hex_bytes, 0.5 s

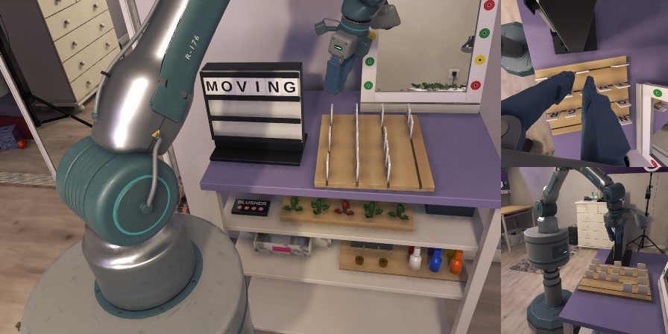R 163 447 924, -21 97 15, 60 1 80, 18. Camera 638, -6 58 81, 99 11 0

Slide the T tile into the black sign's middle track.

787A198C56F3746C53CCC
